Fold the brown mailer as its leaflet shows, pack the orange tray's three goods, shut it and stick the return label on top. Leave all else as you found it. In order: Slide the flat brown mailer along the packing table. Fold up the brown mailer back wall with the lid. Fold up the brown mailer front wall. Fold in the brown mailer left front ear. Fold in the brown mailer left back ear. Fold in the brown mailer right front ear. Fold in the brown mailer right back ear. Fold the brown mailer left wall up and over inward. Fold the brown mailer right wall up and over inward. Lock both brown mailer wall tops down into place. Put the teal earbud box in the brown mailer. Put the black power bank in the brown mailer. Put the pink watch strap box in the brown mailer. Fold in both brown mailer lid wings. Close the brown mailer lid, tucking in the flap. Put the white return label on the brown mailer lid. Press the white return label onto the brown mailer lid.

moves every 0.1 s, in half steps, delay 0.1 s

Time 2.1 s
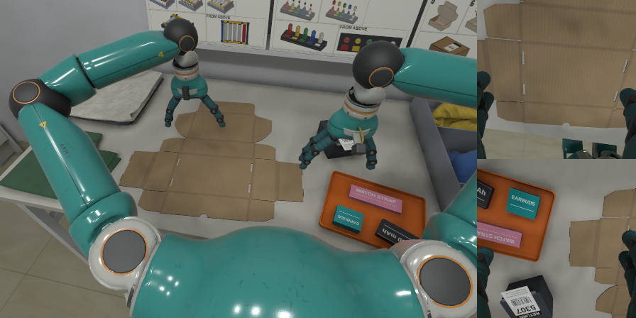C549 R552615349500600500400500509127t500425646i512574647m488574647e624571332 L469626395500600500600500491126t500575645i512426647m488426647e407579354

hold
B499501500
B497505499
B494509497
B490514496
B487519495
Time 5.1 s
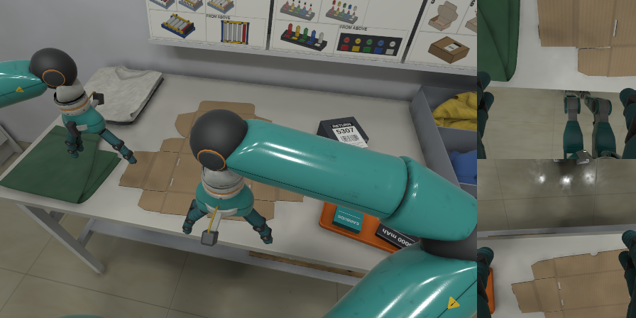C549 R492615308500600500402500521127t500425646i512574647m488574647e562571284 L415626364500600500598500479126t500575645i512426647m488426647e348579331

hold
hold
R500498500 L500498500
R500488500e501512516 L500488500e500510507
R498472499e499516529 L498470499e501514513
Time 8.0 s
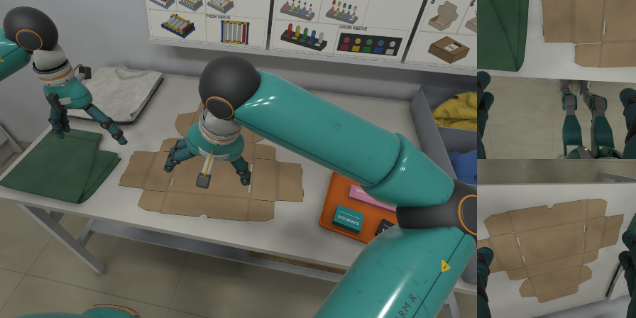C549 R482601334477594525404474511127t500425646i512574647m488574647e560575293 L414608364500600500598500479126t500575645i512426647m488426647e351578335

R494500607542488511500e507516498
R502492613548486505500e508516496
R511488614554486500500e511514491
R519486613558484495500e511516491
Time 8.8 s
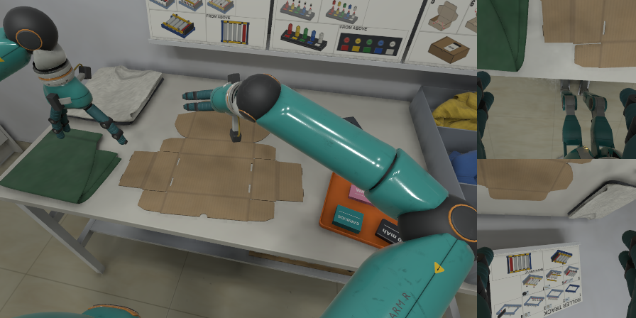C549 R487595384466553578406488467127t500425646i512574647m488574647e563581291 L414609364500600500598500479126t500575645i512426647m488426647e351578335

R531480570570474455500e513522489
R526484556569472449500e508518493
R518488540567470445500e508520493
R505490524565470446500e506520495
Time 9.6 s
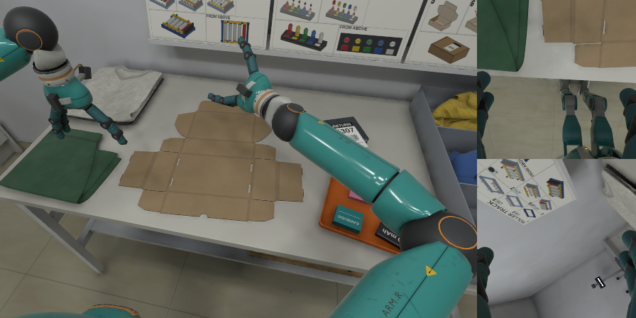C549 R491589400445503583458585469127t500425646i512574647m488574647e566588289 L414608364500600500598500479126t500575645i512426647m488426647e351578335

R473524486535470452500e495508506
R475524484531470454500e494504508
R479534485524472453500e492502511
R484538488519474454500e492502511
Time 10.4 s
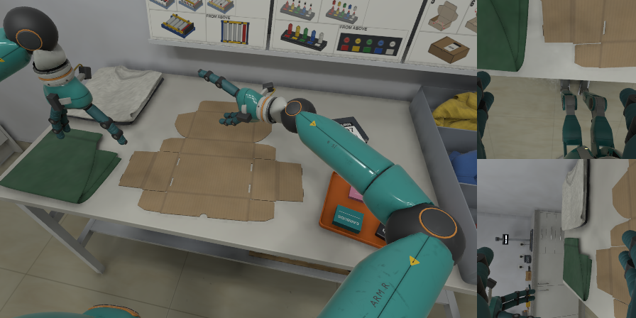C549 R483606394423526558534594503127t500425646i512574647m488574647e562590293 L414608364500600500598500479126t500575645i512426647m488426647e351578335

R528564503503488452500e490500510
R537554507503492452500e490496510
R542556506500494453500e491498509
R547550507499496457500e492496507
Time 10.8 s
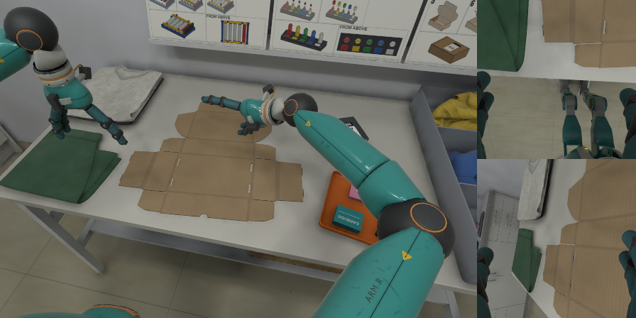C549 R490620395433552553565575509127t500425646i512574647m488574647e560591295 L414609364500600500598500479126t500575645i512426647m488426647e351578335

R550544509498500459500e492496507
R552540511497502460500e492498507
R553534509497502463500e492498507
R551528508496504468500e494498505
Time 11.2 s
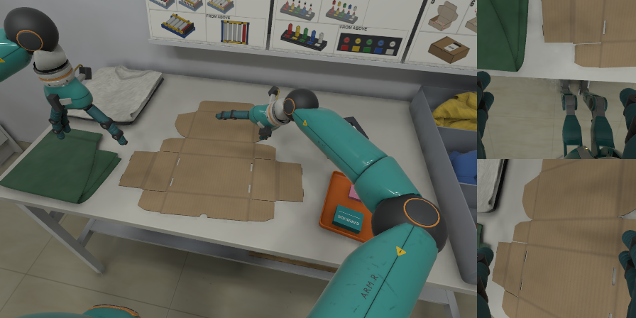C549 R502630397451571551585552508127t500425646i512574647m488574647e559590297 L415609364500600500598500479126t500575645i512426647m488426647e351578335

R548522508498504472500e495498504
R545520506499504474500e496500505
R541512505498504476500e495498506
R535510506497504480500e495500504
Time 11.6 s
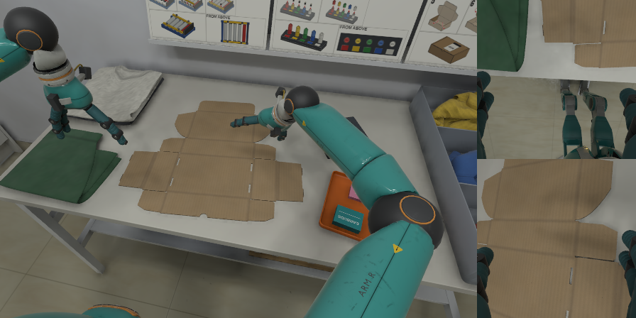C549 R513635399469580551594533505127t500425646i512574647m488574647e558590298 L415609364500600500598500479126t500575645i512426647m488426647e351578335

R528506506499504484500e496498502
R520504503500504490500e499498502
R514506501500502493500e500500500
Re500500500
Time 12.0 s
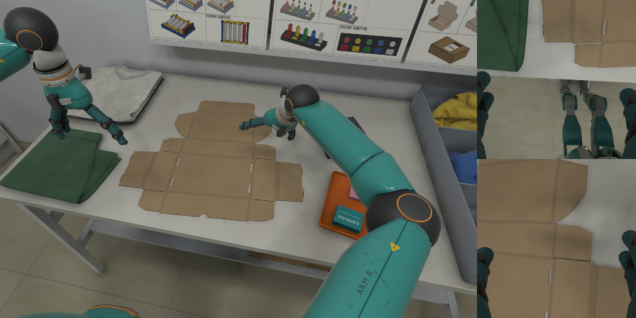C549 R519637399479583551597524502127t500425646i512574647m488574647e557590299 L414609364500600500598500479126t500575645i512426647m488426647e351578335

R500498500498500499500
hold
hold
hold
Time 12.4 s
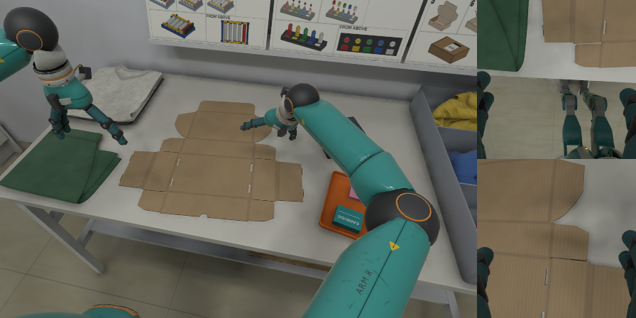C549 R519637399480584551597522502127t500425646i512574647m488574647e557590299 L414609364500600500598500479126t500575645i512426647m488426647e351578335

R500510500t500501500i500499500m500499500 L517528527509500494500t500499500i500501500m500501500e497496498
R500520500t500506503i500495502m500495502 L533558556518498489500t500494503i500505502m500505502e499512502
R500526500t500503500i500497500m500497500 L536568566521498485500t500497500i500503500m500503500e502530507
R500522500t500503499i500496499m500496499 L538568567522500484500t500496500i500504500m500504500e504536508
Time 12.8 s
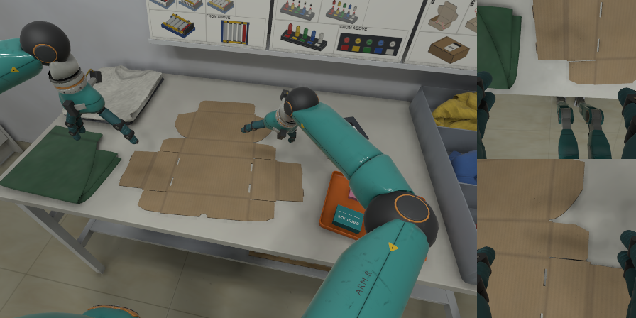C549 R519640399480584551597522502127t500428647i512571648m488571648e557591299 L419617372505600508598497480126t500572647i512428647m488428647e351579335

R500522500 L538566567523500485500i500503499m500503499
R500520500t500503499i500497499m500497499 L538566567523498485500t500497499i500503499m500503499
R500522500t500504500i500495500m500495500 L538568567522498484500t500497499i500504499m500504499
R500524500t500504500i500495500m500495500 L536570566521500485500t500496500i500504500m500504500
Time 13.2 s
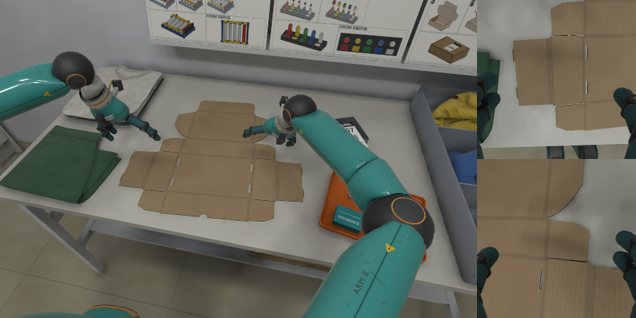C549 R519645399480584551597522502119t500431645i512567646m488567646e557593299 L428631387516596524597489479118t500568646i512433647m488433647e353587337

R502522501t500504500i500495500m500495500 L536570566522498487500t500497500i500505500m500505500
R502522501t500507500i500495500m500495500 L538570567523498485500t500493500i500505500m500505500
R500522500t500503500i500495500m500495500 L539568566523500485500t500497500i500505500m500505500
R498522499t500502500i500496500m500496500 L535564560521500485500t500498500i500504500m500504500
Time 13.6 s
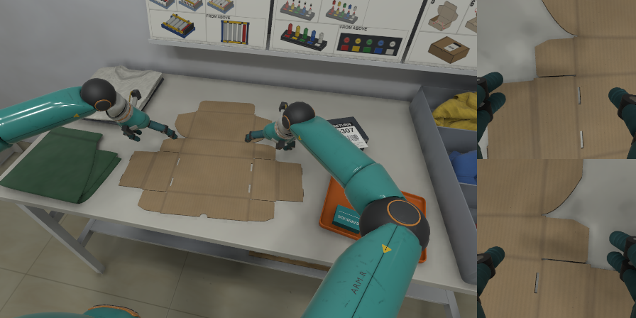C549 R519650400480584551597522502105t500438646i512560646m488560646e556596299 L437646402526589538596481477105t500562646i512439647m488439647e357597339

R500514500t500502500 L522540538514498491500t500499500i500503500m500503500
R500504500t500503500 Lt500497499
Ri500497500m500497500 Lt500497500
Rt500506501i500493501m500493501 L500502500t500496501i500505501m500505501
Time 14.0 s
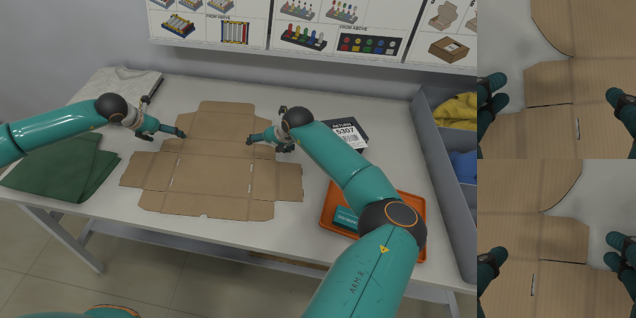C549 R519652400480584551597522502100t500441646i512557646m488557646e556597299 L441653408531584545595478476100t500559646i512443646m488443646e361604340

R499504502t500501500i500501500m500501500 L500506500t500501500i500501500m500501500
R495522504i500502500m500502500 L503524500t500500499
R491538506502502501500 L506542499500502500500i500498500m500498500
R494538505 L506542499t500499500
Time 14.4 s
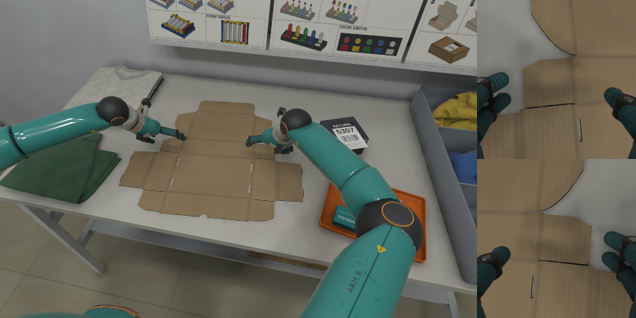C549 R518655400480584551597523502097t500443646i512556647m488556647e556598300 L441656408531584545595478476097t500559645i512444647m488444647e361605339

R497528500i500501500 L504530498
R495516496 L506518495
R490514493 L507516490
R487514488 L509516484
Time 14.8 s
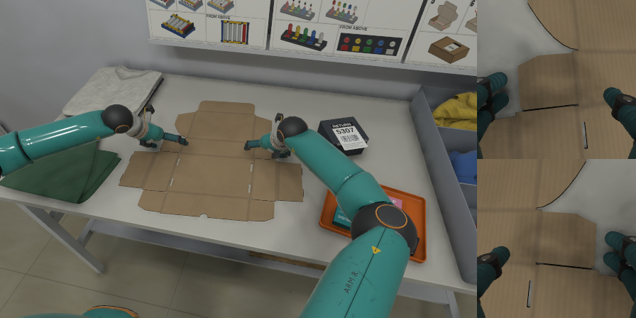C549 R517659400480583552597522501098t500442646i512557647m488558646e555601300 L442660408531583546594479475098t500558646i512443647m488441646e362608339

R487512481 L508514479
R487512473496500502500 L500514473m500503501
R489512467 L495514466495500496500m500504501
R487512453495502504500m500497502 L490514456
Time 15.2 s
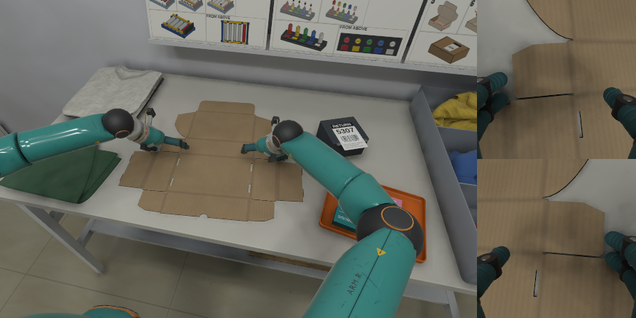C549 R515659396481583552598521502099t500442646i512557647m488559646e556600299 L443661404530583546595480475098t500558646i512443647m488442646e361608339

R485510439 L486514445492500497500m500503501
R482510427495504504500 L482514433m500502501
R479512417494504505500m500496501 L482514423492500497500
R478510415494504505500e532486464 L480514419492502497500
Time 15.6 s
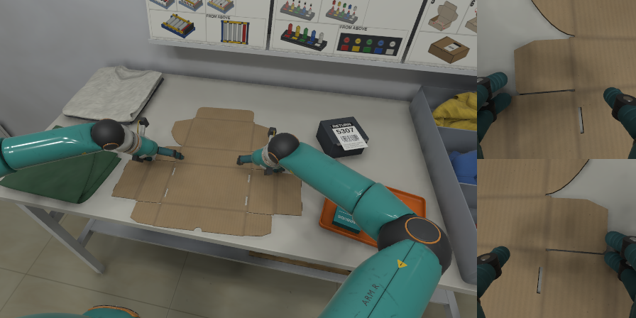C549 R511659383482584551598521500098t500442646i512557647m488558647e562598293 L440661391531584544594479474097t500558646i512443647m488445647e354608336

R478510415492504504500e528486466 L479514420491502499500m500499501e458494479
R477510416e525492466 L481514421e463492480
R477510419494502505500e521496468 L482514423492500497500m500498501
R482510430494502505500m500498500e518496471 L485514432492500497500
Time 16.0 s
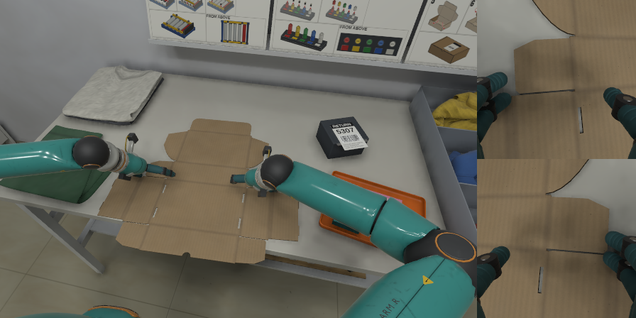C549 R507660365483585549598521498098t500442646i512557647m488557647e569595285 L435661375531585542594479473097t500558646i512443647m488444647e345606332

R484510444494502505500 L487514446492500497500m500499500
R489510457 L490516460492500497500
R492508470 L492516470492500497500
R494508481 L495514479
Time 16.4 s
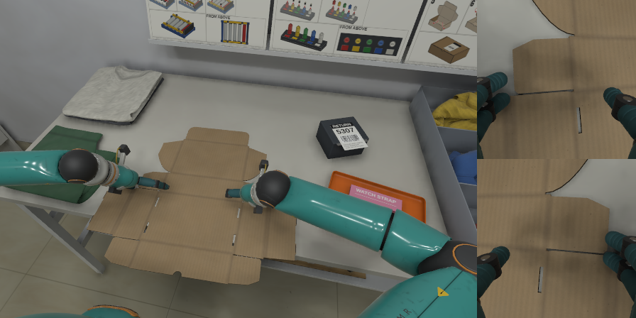C549 R504660355482586547598522496098t500442646i512557647m488557646e571594281 L433661365531586540594479472098t500558646i512443647m488443646e341605329

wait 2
R500508497498502503500
hold
R500506497m500498501 L498510496
R503488500 L494494501
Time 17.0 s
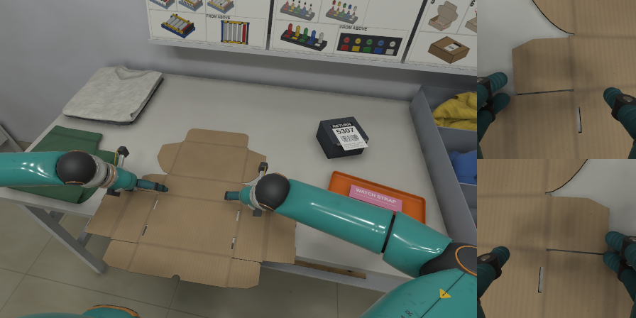C549 R504660353482587547597522496098t500442646i512557647m488557646e572594280 L432661364531586539594479472098t500558646i512443647m488443646e340605329

R506468505t500499500i500501500m500499501 L492474504
R510468510m500501500 L498464503496494495500
R513486509498502503500t500498500i500502500m500503500 L506470492491486491500
R515498511496506505500 L514478481485472484500
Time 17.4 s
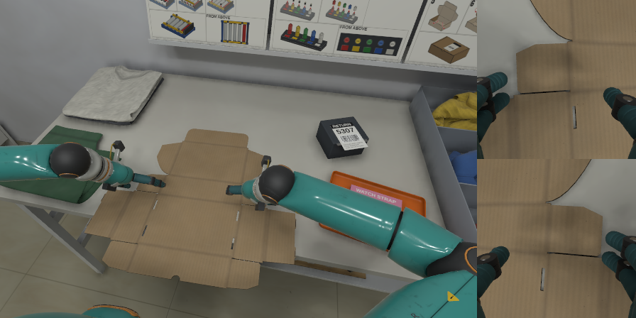C549 R505655354481587546597523495098t500442646i512557647m488556647e572591279 L432655364532587537594476476098t500558646i512443647m488443647e339602328

R516500512494508505500t500498500i500502500m500503500 L520482470479460477500
R515500511492508507500 L526486462474452474500
R513500512491510509500t500498500i500502500m500502500 L528490461473450473500
R515502511490512510500 L530492462471448472500
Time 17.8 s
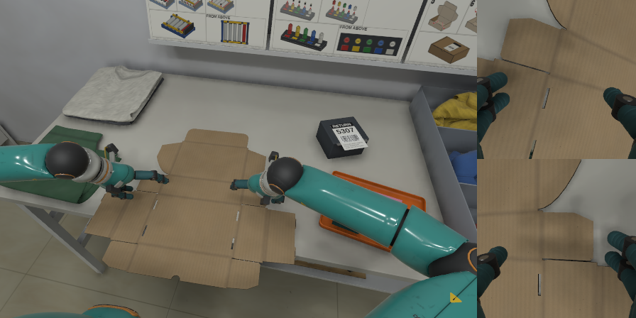C549 R509654357480588543595528488103t500440646i512559647m488559647e573591279 L437651357536587533590458511098t500558646i512443647m488443647e340604329

R515502511489512512500t500498500i500502500m500502500 L530494462471448472500
R515502513487514511500 L533494462470448473500e519522509
R517502515485518514500t500498500i500502500m500502500 L534496463469448475500e525524511
R520500517483522517500 L540498465469450475500e532532511
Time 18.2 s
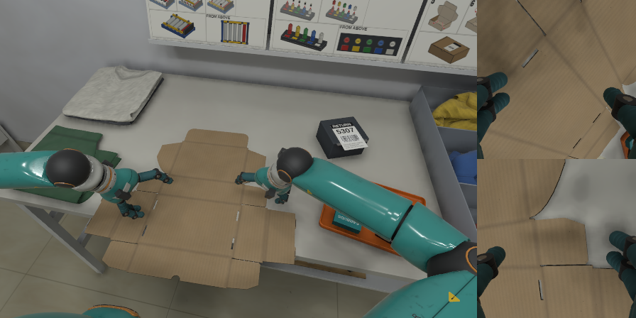C549 R512655360476590537591534476107t500437646i512561647m488561647e572591279 L443650348542586529567449554098t500558646i512443647m488443647e344609331

R523502517480526520500t500498500i500502500m500502500 L545502469469450475500e539538511
R520502517479526522500 L547504473468448476500
R520502517477526521500t500499500i500502500m500502500 L552508473468448476500
R520502517477526521500 L555512476469448475500
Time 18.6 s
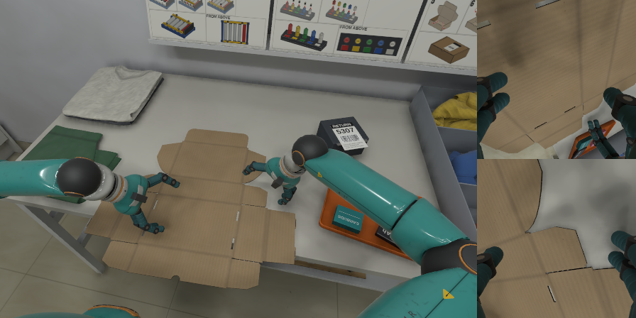C549 R516654363468590529578542453111t500435646i512563647m488563647e572593281 L454650341547585525531458585098t500558646i512443647m488443647e352617333

R519502514479526522500t500499500i500502500m500502500 L555514479471448476500
R519500514480526520500 L553514479471448476500
R519502514477526521500t500498500i500502500m500502500 L553516479472446474500
R518502516476528522500 L554520480472446474500
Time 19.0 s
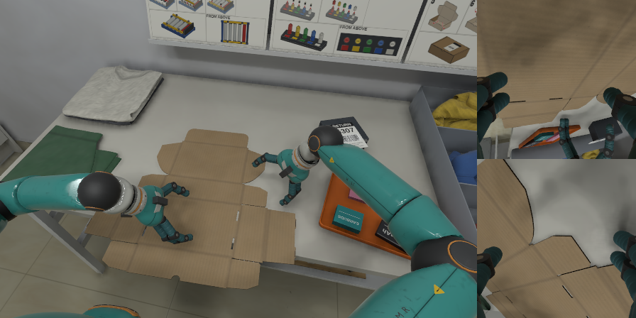C549 R520654366458588521559544432114t500434646i512565647m488565647e570595283 L466653336552581525487478597098t500558646i512443647m488443647e364629333

R520502517475532524500t500498500i500502500m500502500 L551524481472450474500
R523502517473534527500 L542524484478458476500
R524504518472534529500t500498500i500502500m500502500 L531526488481468481500
R521504518473534527500 L518530493487482488500e502528477
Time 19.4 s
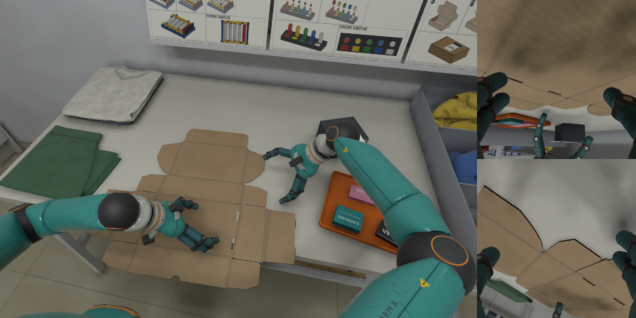C549 R525654370445582515531537413119t500432646i512568647m488567647e568599286 L476657332557577529453502588098t500558646i512443647m488443647e375643327

R520502517473532527500t500498500i500502500m500502500 L506532499496494492500e486518482
R521502515474530526500i500501500 L499532502498500496500
R519506514476528522500t500498500i500502500m500502500 L497530500
R517502515479526519500i500501500 L498522499502500504500
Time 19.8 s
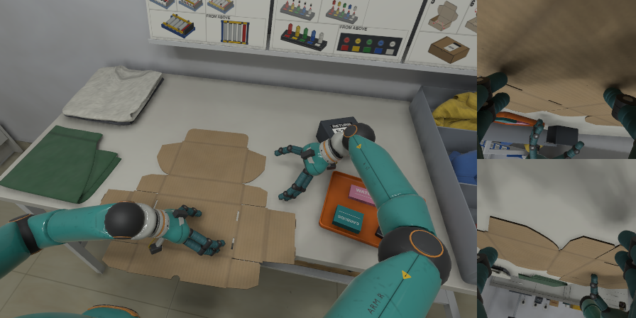C549 R529654374432572514503522402124t500429646i512570647m488570647e564603290 L478663332560575529448509585098t500558645i512443647m488443647e374648323

R515504513480524517500t500498500i500502500m500502500 L500520500503500510500
R513504512484520515500i500501500 L501518498509500519500
R513502509488516513500t500498500i500502500m500502500 L504516495516498526500t500501500
R511502508490514510500i500501500 L502516494519496529500
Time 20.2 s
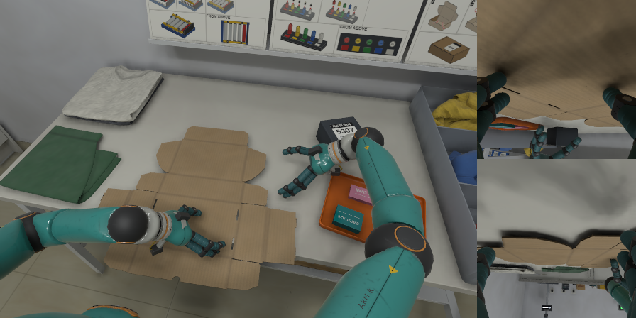C549 R532655376426565516484507401127t500427646i512572647m488572647e561606293 L478663331554577534448499585098t500557646i512442646m488443647e377648324

R510502507491510509500t500498500i500502500m500501500 L501516496519494529500i500501501e551472525
R504502505494506505500i500501500 L501516496517492527500t500501500e552458531
R495504506498504503500 L500516497518492526500e552456528
R469514509 L497516500515492521500e540466520
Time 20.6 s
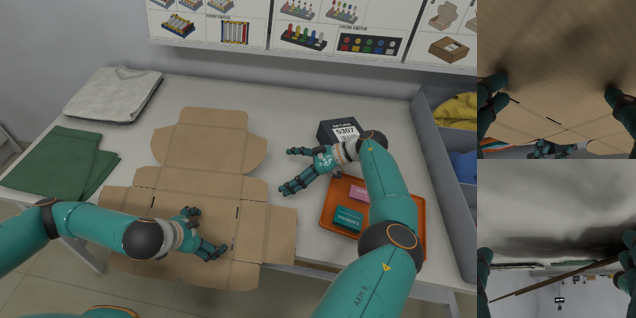C549 R533655377423562518478501403127t500425645i512574646m488574647e559608295 L479662330539579547446479581098t500559645i512444646m488443647e389641329

R439526512 L496516502509494514500i500499501e526478512
R426524513 L495516504505498511500
R425516514 Lt500499501
R429510515
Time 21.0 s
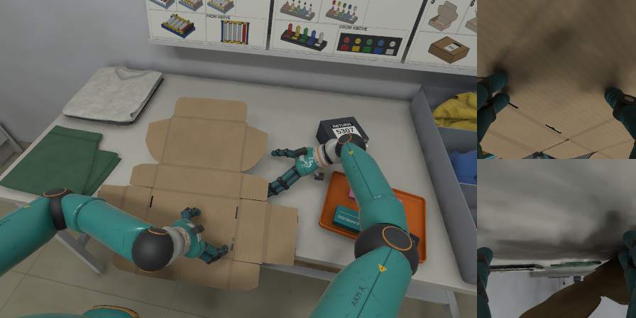C549 R520659380423561518477500403127t500424645i512574646m488574647e558610295 L479662329532579552445471578099t500559645i512443646m488443647e396636332

R432506515e489496512 L495516506
R435504514e488494513 Lt500499500
R441502513e485500511 L495516506502500504500
R464500508
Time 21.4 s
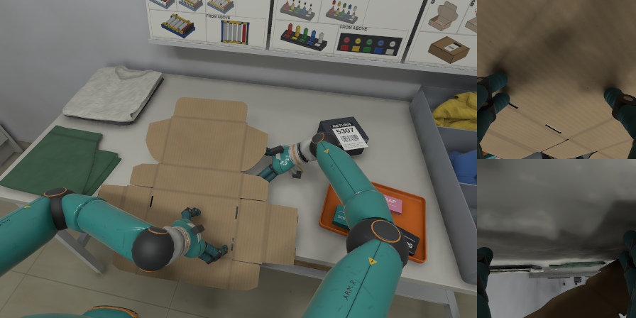C549 R505661382423561518477500403127t500424645i512574646m488574647e555610298 L479662329532579552445471578098t500558646i512443646m488443647e396636332

hold
hold
R502502501
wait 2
R500502503
R502504504
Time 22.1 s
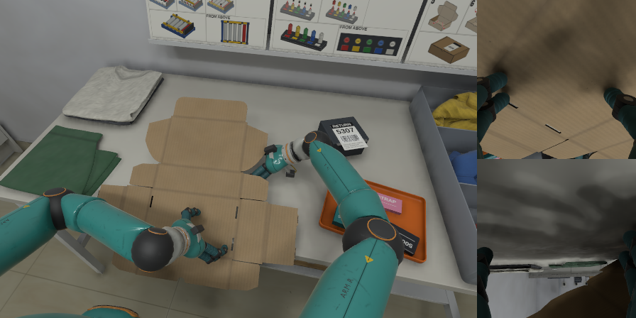C549 R502660383423561518477500403127t500425645i512574646m488574647e554610299 L479662330532579552445470578098t500558646i512443646m488443647e396635332

hold
hold
hold
L494518508492504494500e471496506
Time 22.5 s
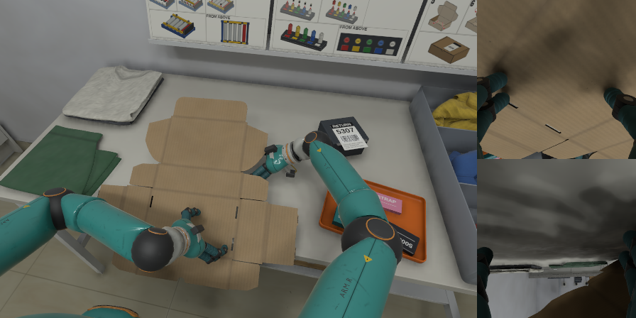C549 R502661383423561518477500403127t500425645i512574646m488574647e554611299 L479662330532579552445470578098t500558646i512443646m488443647e396635332

L492518511485508484500e442500505
L492520511484508481500e435510497
L495520511483506483500
Rm500501499 L495522511482506484500t500499500
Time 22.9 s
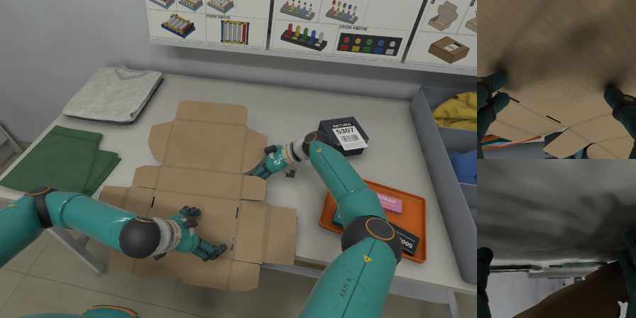C549 R502661383423561518477501403127t500425645i512574646m488573647e554611299 L478662330544579542447485583098t500558645i512443647m488443647e386635333

R499496502m500502499 L496524509485504484500
R499490502m500504498 L496526509483504485500
R500488500m500506498 L495530506481504486500t500498501
R498486499m500507497 L497532508484502488500
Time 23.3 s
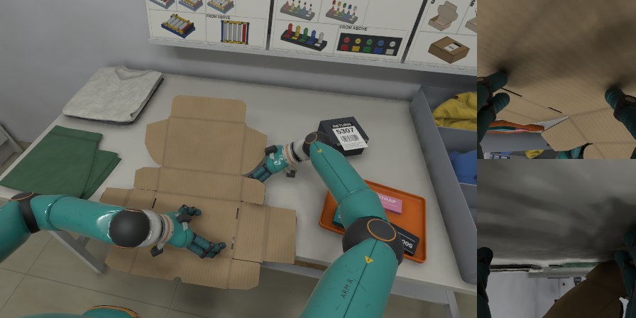C549 R503661383423561519477502403127t500424645i512574646m488570648e554611299 L478663331554577534448498585099t500559644i512443647m488443647e377638331

R496486495m500507497 L498532506486500492500t500498502
R495482486495502496500m500507497 L499532504488500496500
R494478478495502494500
R490474473496500492500m500508497
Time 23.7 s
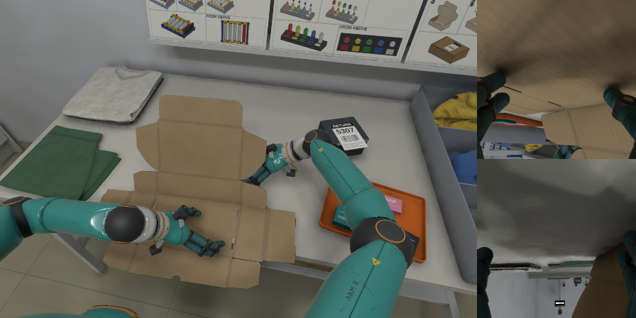C549 R502657381424563519477501403127t500425645i512574646m488572648e556609297 L478663332559575531448505585098t500558645i512442647m488443647e373639329

R488476472496500492500 Li500502501
R488480469494500491500m500508496
R486484468495500489500
R484488468497500488500
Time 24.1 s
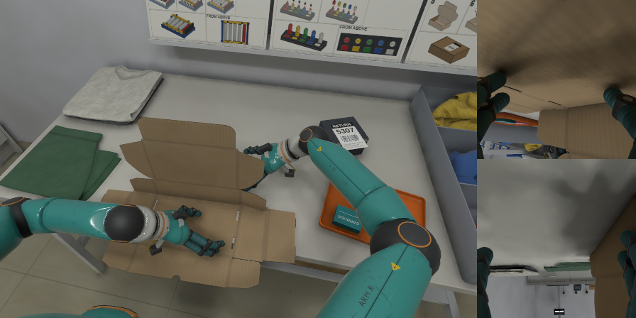C549 R499652375429568518477501403127t500425645i512571648m488573647e561603293 L478663331559575530448507585098t500558646i512442646m488443647e372640329

R484496468495500486500 Li500503501
R482502467492498487500i500507497
R483510465492498487500i500511496m500510496
R482516467494500488500i500514495 Lt500499501
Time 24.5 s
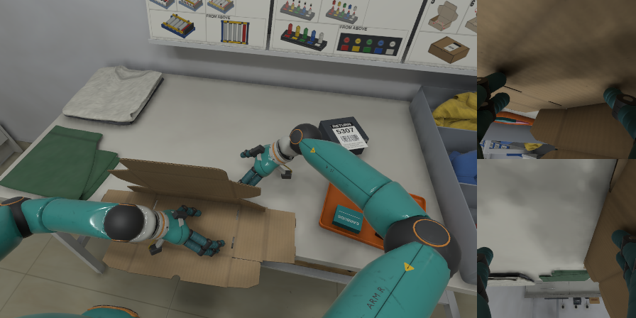C549 R497651369436575517477502403126t500425646i512564650m488571647e564597291 L478663331560574530448507585098t500558646i512442646m488443647e372639329

R485522469494500488500i500518494m500512496 Li500504501
R491522476495500489500i500519493m500508497 L502530501i500502501
R495518484497500490500i500520492m500497501 L500530503496502502500i500502501
R497518488i500523491m500494502
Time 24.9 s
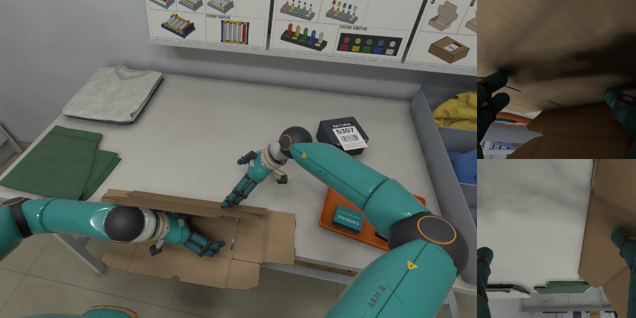C549 R495653364443581515477501403127t500425646i512564650m488581644e564593291 L478663331559575530448507585098t500558646i512443646m488443647e372640329

Ri500525490m500494502
Ri500527488
Ri500529487m500498501
Ri500530486
Ri500532485
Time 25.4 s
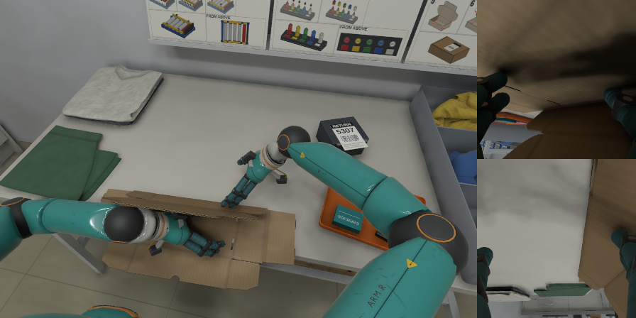C549 R495653364444581515476501403127t500425645i512564650m488574646e564593291 L478663331560574530448507585098t500558646i512443646m488443647e372640329

Ri500533483 Lt500499500
Ri500534482
Ri500534480
R496516485496498499500i500534479
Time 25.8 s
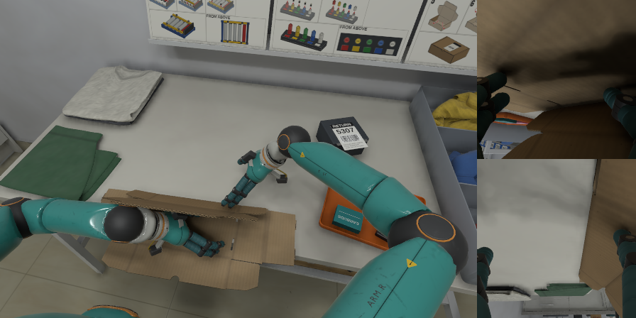C549 R495653365444581515476502403127t500425646i512567651m488574647e564593291 L478663331560574530449507585098t500558645i512442646m488443647e372640329

Ri500535477 Lt500500501
Ri500536475
R498516489497498500500i500535476 Lt500501501i500504502
R503506502500498510500i500532478
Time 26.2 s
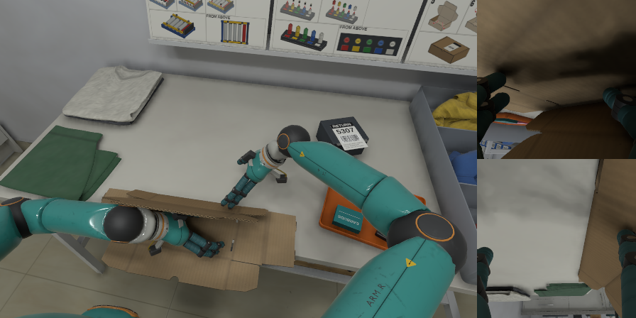C549 R494653365444581515476501403127t500425646i512571650m488574647e564593292 L477663331560574530449507586097t500557645i512442646m488443647e372640329

R513496517501500518500i500526480
R521500533505500521500i500515486 Lt500502500i500505501
R527510544506500522500i500506491 Li500505501
R528524550505500521500i500499496 Lt500502500i500505501
